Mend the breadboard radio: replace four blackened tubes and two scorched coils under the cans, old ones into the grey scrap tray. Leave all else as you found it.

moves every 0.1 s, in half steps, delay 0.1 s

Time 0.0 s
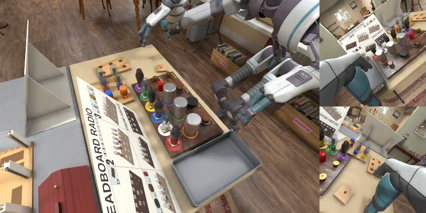C550 R496605448500600499406500467119t521487652i530630654m506630655e527625544 L584596324500600500594500533119t521513652i530370654m506370654e693614305

hold
R489492490500506500500t500503501i500497501m500496500e490484492 L485498506500502500500t500497501i500503501m500504500
R471480474500514500500t500507501i500493501m500493500e471458483 L461494516500506500500t500493501i500507501m500507500
R457478461500518500500t500510501i500490501m500490500e463444476 L442494523500508500500t500490501i500510501m500510500
R452486456500520500500t500511500i500490500m500489500e466448469 L436496524500508500500t500489500i500510500m500511500
R452490456500522500500t500510500i500490500m500489500e470454464 L436496524500508502500t500490500i500510500m500511500
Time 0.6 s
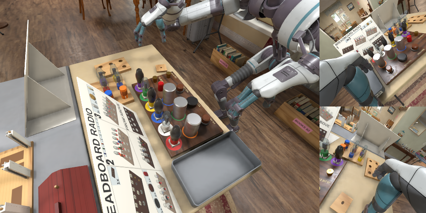C550 R490602441501600500403500477106t522495653i530620655m506622654e522618541 L574595328501600499596499529105t522505653i530380655m506378654e691603301

R458492463499520502500t500511500i500490500m500489500e476460471 L446496524503506503500t500489500i500510500m500511500
R471496474499514502500t500511500i500489500m500489500e485472481 L461498516503504503500t500489500i500511500m500511500e497418488
R481498482499508502500t500511500i500490500m500489500e491482488 L474498511501504504500t500489500i500510500m500511500
R484498485499508502500t500511500i500490500m500489500e493486489 L477498508t500489500i500511500m500511500
R484498485500508500500t500511500i500489500m500489500e493486487 L475500508502502501500t500489500i500511500m500511500e470520495
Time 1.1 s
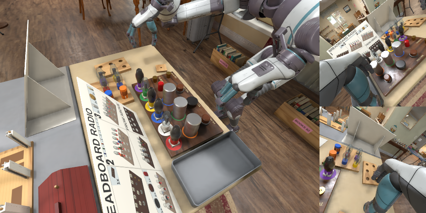C550 R481600433500600500400500491073t521511653i530604655m506604655e516608533 L563595332501600499597500525072t522489653i530396655m506396654e690576295

R482500484500508500500t500510500i500489500m500489500e492486485 L475500508502504501500t500490500i500511500m500511500e464524497
R482500484500506500500t500508500i500495500m500495500e493488487 L476498510t500492500i500505500m500505500e460534498
R484498485500506500500t500502500i500496500m500496500e493488487 L478500510498502500500t500498500i500504500m500504500e456540499
R486498485499508502500t500502500e493486487 L480498509498504500500t500498500e457536501
R481500482500510502500i500496500e492484484 L474500511500504500500i500504500e451538502
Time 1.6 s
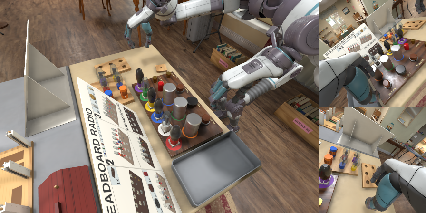C550 R476600429500600500400500498050t522523653i530593655m506593655e514604529 L557595334500600500598500522049t522477653i530407655m506407654e679586294

R460498465500518500500t499500500i500499500e486468460 L447500519500506500500t499500500i500501500
R438496443500528500500t500501500e480452437 L419500531500510500500t500499500
R425500432500532500500e480448420 L403502539500512500500e368548517
R420500429500534502500e485450409 L399502540498512500500e375528519
R423498431499536502500e489444406 L399498542498514500500e381522526
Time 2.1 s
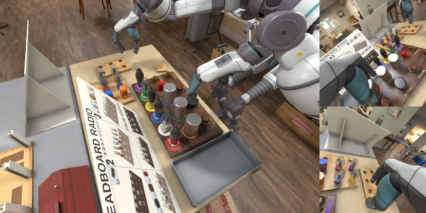C550 R462600416501600500402501521048t521524653i530591655m506592654e510595516 L538595341501600500599499514047t521476653i530409655m506408654e653599296

R427498432499534502500e492426411 L399498542500514502500
R438498443499528504500e496428427 L399498540500512502500
R455498460499520504500e500452444 L401500539499512502500
R476498479499512502500e502478468 L401500541499514502500
R492500494 L403500541500512502500
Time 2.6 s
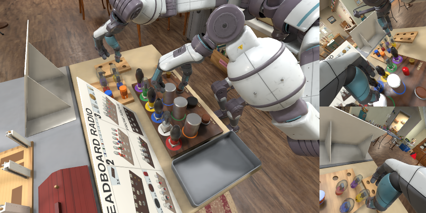C550 R446599401501600501411501545047t521524653i530591655m506592654e509578493 L510595352501600500600499501047t521476653i530409655m506408654e621603305

L420500533501510504500
L444500522499508504500
L471500509
L490502500
hold
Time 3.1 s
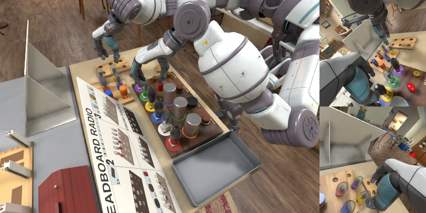C550 R446599401500600500411500546047t521524653i530591655m506592654e509577492 L494595359500600500600500494047t521476653i530409655m506408654e604603313

hold
R499520502 L500520500
R499544504 L500544498
R499566502 L498564499
R498572500 L498570499
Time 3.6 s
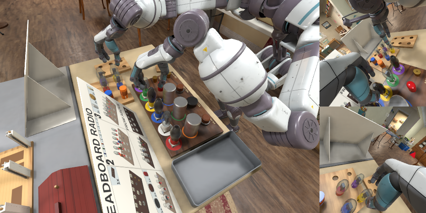C550 R446606401500600500411500546047t521524653i530591655m506592654e509580493 L494601358500600500600500494047t521476653i530409655m506408654e606606313

R500560500 L500560500
R502540500e501518506 L502540500
R502520500e499502504 L502518501
Re500500502
L500498500
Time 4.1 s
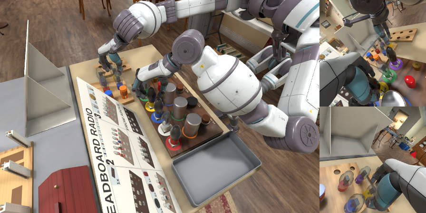C550 R446617401500600500411500546047t521524653i530591655m506592654e510587495 L494612358500600500600500494047t521476653i530409655m506408654e610613313

hold
Rt500502500i500497500m500498500 Lt500498500i500503500m500502500
Rt500505500i500494500m500495500 L500502500t500495500i500506500m500505500
R500500500i500494500m500495500 Li500506500
Rt500505500i500494500m500495500 Lt500495500i500506500m500505500
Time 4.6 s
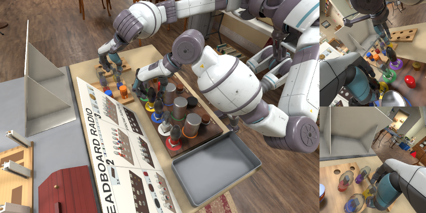C550 R446617401500600500411500546041t521527653i530587655m506589655e510587495 L494612358500600500600500494041t522473653i530413655m506411654e610613313

Rt500504500i500494500m500495500 Lt500496500i500506500m500505500
Rt500504500i500494500m500495500 Lt500496500i500502500m500505500
Rt500499500i500499500m500495500 Lt500496500m500505500
R500502500m500495500 Lt500496499i500506498m500501499
R500502500t500506499i500494499m500499500 Lt501487497i500512497m500504498
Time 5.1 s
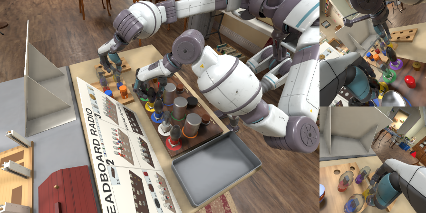C550 R445617401500600500411500546034t521528654i530583655m506582655e510587495 L494612358500600500600500494033t522469654i530416655m506417655e610613313

Rt501516497i500488497m500498499 Lt501482495i500515496m500506498
R500496500t502523495i500484496m500496498 L500496500t502480495i500514496m500506498
R500474500t502521495i500486496 L500472500t502479495i499515496m500506498
R500444500t502521495i499485496m500494498 L500444498
R505418497500496500500 L501418496e474456496
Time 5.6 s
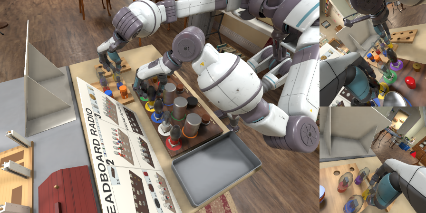C550 R445614401500600500411500546030t521531653i531581655m506581655e510586494 L493608358500600500600500494030t521468653i530418655m506418654e610612313

R512402489500490500500t502521495 L504404491t503478494i500516496e474448494
R523402478500478502500t503522494i499484495 L513400476m501507498
R537410466500466500500e496454501 L519408462t503477494i500516495
R550428454500454500500t503524494i500483495m501493498e497464505 L529428441
R559442446500446500500t503525493i500481494m501492497e498474509 L536446423t504476494i499517495
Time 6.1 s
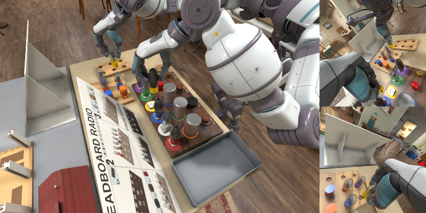C550 R452589395500600500404500527030t521531653i530581655m506581654e509574493 L497584352499600500600501494029t521468653i531419655m506418654e605599311

R562460441500442498500t503527493i500480494 L542468411t504476493
R563474439500440498500t503527492 L545488408t504474492i499518494m500508497
R563486439498440499500 L545500406
R563494441498440499500 L545504406
R563498441498438499500e501510496 L545506408
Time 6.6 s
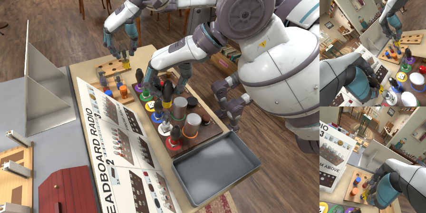C550 R469581380499600501404500472030t521531653i531581655m506581654e509571493 L509578328499600500600501494029t521468653i531419655m506418654e619595303

R563502441500438498500 L547510408500498498500
R563512441500440498500 L546514406
R563528441497442497500 L545518406
R557550447497446497500 L543526409e568494483
R548572453500452498500 L542532413
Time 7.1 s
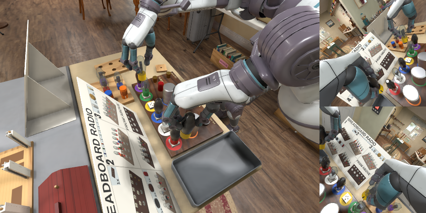C550 R487584364499600501434500425030t521531653i531581655m506581654e510576490 L522582302500600500600500495029t521468653i531419655m506418654e637594298

R535588466500466498500e507556496 L543544415
R520594481498480499500t504527493e506556509 L540554422
R509580494e505546513 L534566432
R502556500500498498500 L529578443
R500526500 L521588460
